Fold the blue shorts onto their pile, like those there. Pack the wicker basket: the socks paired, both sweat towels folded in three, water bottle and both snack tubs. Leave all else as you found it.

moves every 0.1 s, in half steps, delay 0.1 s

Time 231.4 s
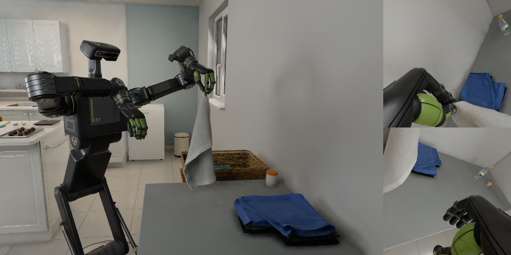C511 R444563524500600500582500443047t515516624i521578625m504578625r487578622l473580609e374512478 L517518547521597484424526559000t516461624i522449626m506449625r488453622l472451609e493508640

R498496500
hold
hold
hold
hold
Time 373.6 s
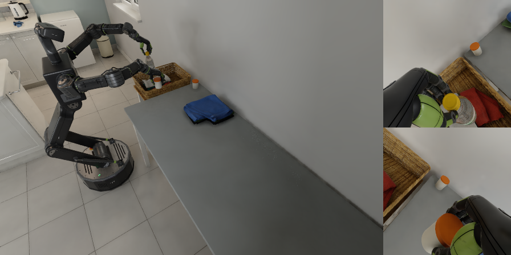C544 R430702591510599506584488553049t516512625i521577626m504576625r488571622l472590609e387641499 L408666640500600500409500458021t516471624i521432625m504438625r487440622l472438609e311626650

B501501500
B501503501
B502504501
B503505501
B503505501
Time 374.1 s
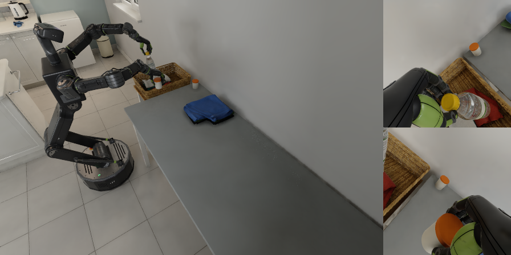C544 R430702592510599506584488554049t516512625i521577626m504576625r488571622l472590609e387641501 L408666641499600500409499458020t515470624i521432625m504438625r487440622l472438609e311626651

Lt500481494i499514496m500505499r500501500l500501500 B502505501
B503505501
B503505501
B503506501
Lt502482495m501507497 B504507502
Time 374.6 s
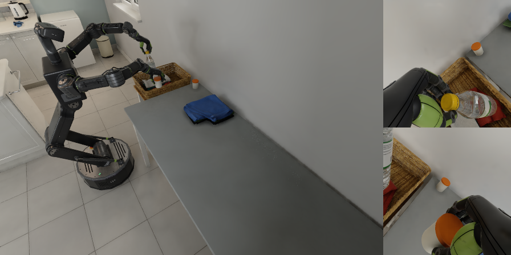C544 R430702595510599507583488554049t516512625i521577626m504576625r488571622l472590609e387641505 L408666644499600500409499458020t514470624i521432625m504438626r487441622l472439609e311626655

B504507502
B504507502
B504508501
B505508502
B505508502
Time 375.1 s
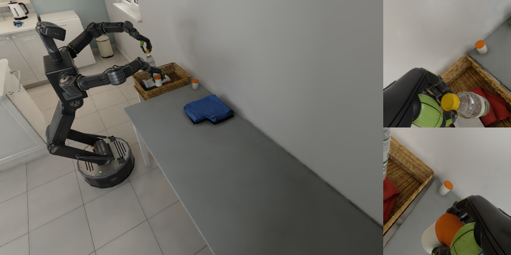C544 R430702601510599507583488554049t516512625i521577626m504576625r488571622l472590609e387641510 L407666649500600500410500457019t515470624i521432625m504439625r487441622l472439609e310626660

B505508502
B505509502
Lt503482494i499515496m500504498 B505510502
B505510502
B505509502
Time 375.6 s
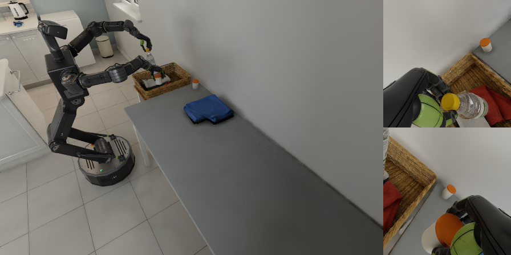C544 R429702607510599507583488555049t516512625i521577626m504576625r488571622l472590609e388641515 L407666655499600500410499457019t515470624i521432625m504439625r487441622l472439609e310626665

B505509502
B506510502
B506510502
B505510503
B505509503
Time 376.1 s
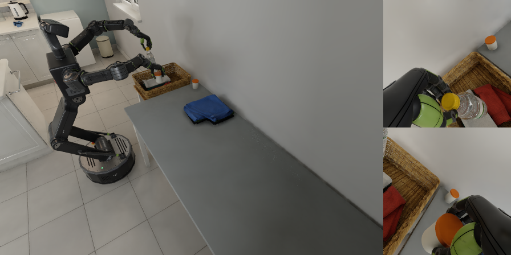C544 R429702616510599507582488556049t516512625i521577626m504576625r488571622l472590609e388641524 L406666663499600500410499456019t516469624i521432625m504439625r487441622l472439609e308626672

B506510502
B506510502
B505510502
B505509502
B505509502
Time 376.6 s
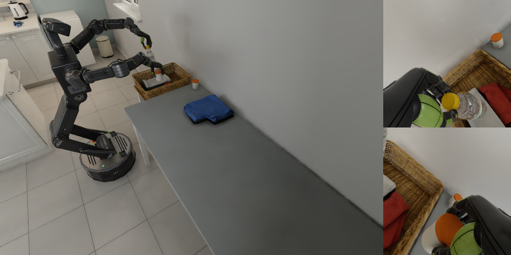C544 R428702623510599507582488556049t516512625i521577626m504576625r488571622l472590609e388641530 L405666670500600500411499455019t516469624i521432625m504440625r487441622l472439609e307626678

B505509502
Lt500483494 B505509502
B505508502
B505508502
B504508502
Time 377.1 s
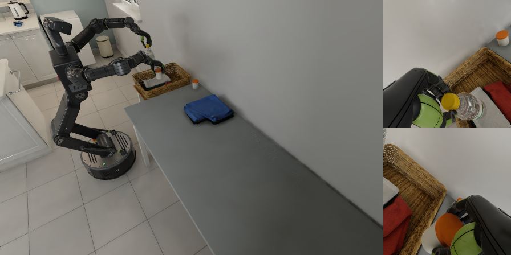C544 R428702629510599507581488557049t516512625i521577626m504576625r488571622l472590609e388641537 L404666677500600500411500454019t514469624i521432625m504439625r487441622l472439609e307626684

B504508502
B504507502
B504507501
Lt503482495 B503506501
B503506501
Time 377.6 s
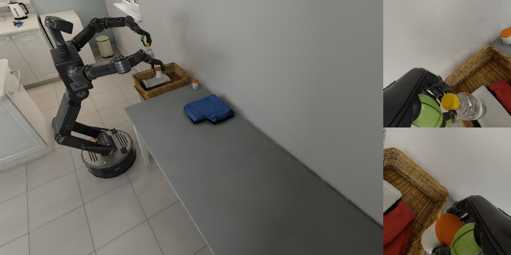C544 R427702634510599507581488557049t516512625i521577626m504576625r488571622l472590609e388641541 L403666681500600500411500454019t514469624i521432625m504439625r487441622l472439609e306626688

B503505502
B503505501
B503504501
B502504501
B502504501
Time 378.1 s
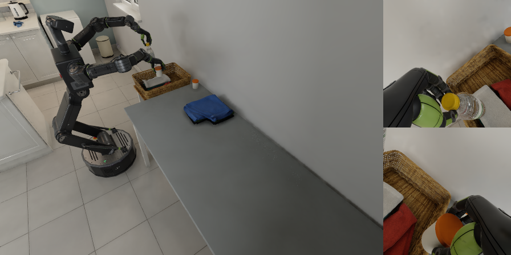C544 R427702638510599507581488558049t516512625i521577626m504576625r488571622l472590609e388641545 L402666685500600500411499453019t515469624i521432625m504439625r487441622l472439609e305626691

Rt499513498i499494499m500495499
B501502500
B501502501
hold
hold
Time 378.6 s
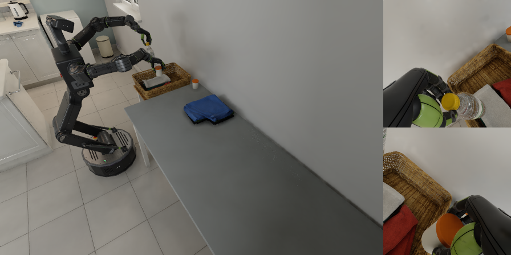C544 R426702640510599507581488558049t515512624i521577626m504576625r488571622l472590609e388641547 L402666687500600500412500453019t515469624i521432625m504439625r487441622l472439609e305626693

B501501500
hold
Li499516495m500503499 B501502500
hold
hold
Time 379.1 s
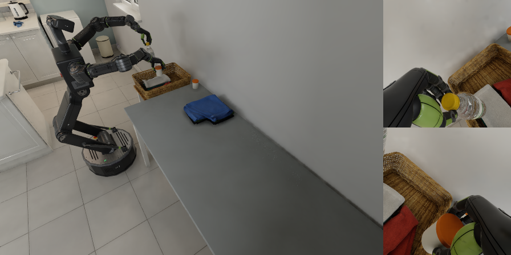C544 R427702640510599507581488558049t515512624i520577626m504576625r488571622l472590609e388641547 L402666687499600500412499453019t515469624i521432625m504439625r487441622l472439609e305626694

hold
Rt501512499
hold
hold
hold
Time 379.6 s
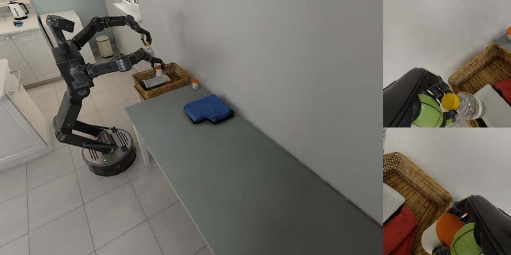C544 R426702640510599507581488558049t516512624i520577626m504576625r488571622l472590609e388641547 L402666687500600500412500453019t515469624i521432625m504439625r487441622l472439609e305626694

hold
hold
hold
hold
hold
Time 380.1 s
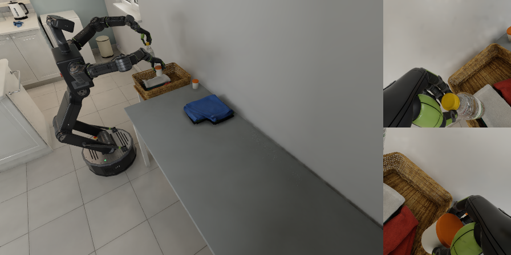C544 R426702640510599507581488558049t516512624i520577626m504576625r488571622l472590609e388641547 L402666687500600500412500453019t515469624i521432625m504439625r487441622l472439609e305626694

B505500500
B515501500
B527501501
B536502501
B543502501
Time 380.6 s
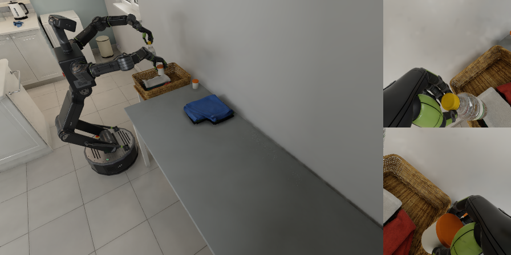C544 R432701644510599508580487558049t516512624i520577626m504576625r488571622l472590609e393641551 L407665691500600500412500453019t515469624i521432625m504439625r487441622l472439609e310626697

B547502501
B548502501
B546502501
B541502501
B532502501
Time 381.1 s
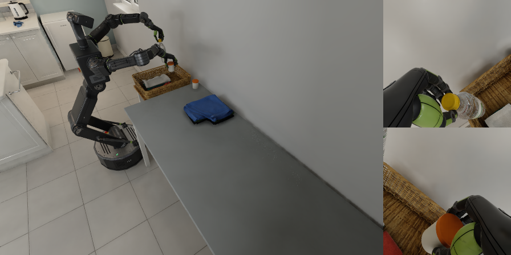C544 R453702660510599507580488559049t516512624i520577626m504576625r488571622l472590609e413641565 L428666707499600500412499453019t515469624i521432625m504439625r487441622l472439609e329626711

B523501500
B512501500
hold
hold
hold
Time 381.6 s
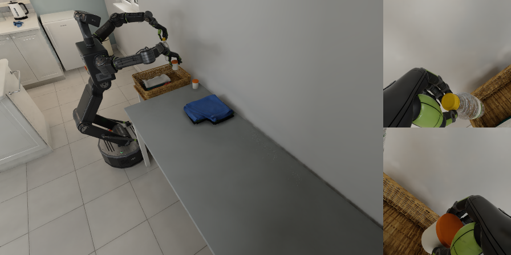C544 R459702665510599507580488559049t516512624i520577626m504576625r488571622l472590609e422641571 L434666712500600500412500453019t515469624i521432625m504439625r487441622l472439609e337626718

hold
hold
hold
hold
hold
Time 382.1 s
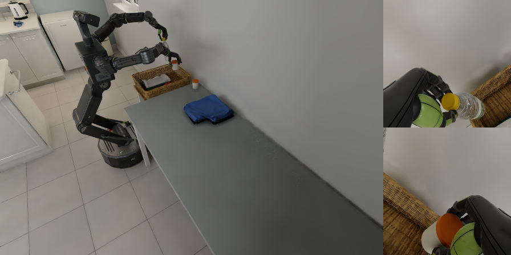C544 R460702665509599507580488559049t516512624i520577626m504576625r488571622l472590609e422641572 L435666712499600500412499453019t515469624i521432625m504439625r487441622l472439609e337626717

L494492499
hold
R497498501
hold
hold
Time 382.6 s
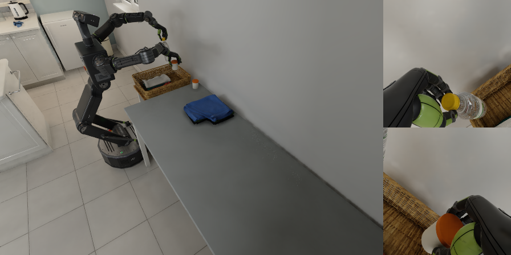C544 R459702665510599507580488559049t516512624i520577626m504576625r488571622l472590609e422641572 L435666712500600500412500453019t515469624i521432625m504439625r487441622l472439609e337626717

hold
hold
hold
hold
hold
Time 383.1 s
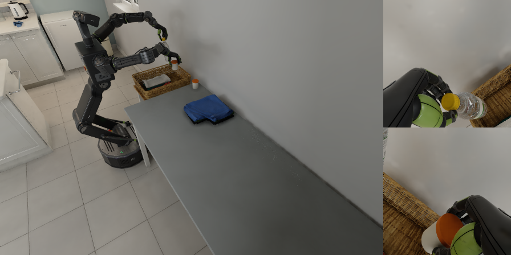C544 R459702665510599507580488559049t516512624i520577626m504576625r488571622l472590609e422641572 L435666712500600500412500453019t515469624i521432625m504439625r487441622l472439609e337626717

hold
hold
hold
hold
hold
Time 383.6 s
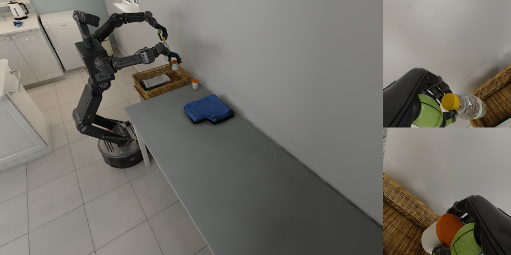C544 R459702665510599507580488559049t516512624i520577626m504576625r488571622l472590609e422641572 L435666712500600500412500453019t515469624i521432625m504439625r487441622l472439609e337626717

Rt499512499m500494499
hold
hold
hold
Lt504482494m501502499
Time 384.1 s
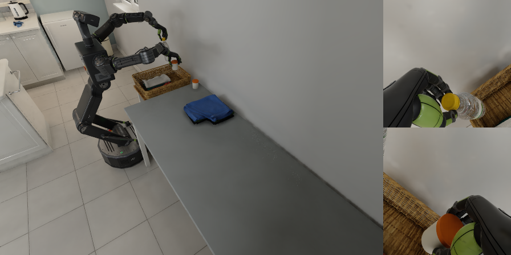C544 R459702665510599507580488559049t515512624i520577626m504576625r488571622l472590609e422641572 L435666712500600500412500453019t515469624i521432625m504439625r487441622l472439609e337626717

hold
hold
hold
hold
hold
